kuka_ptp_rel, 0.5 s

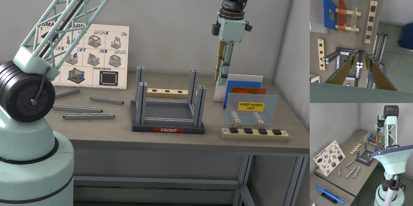R joints 58 34 96 0 50 32, 443 -673 240, 0 0 -100, -100 0 0, 30. Torso joints 161. Base. Camera -1126 -215 888, 89 -12 -44, -9 -99 9

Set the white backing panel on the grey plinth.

SET_base({forward -0.8, left -92.9, turn_left 0.04})
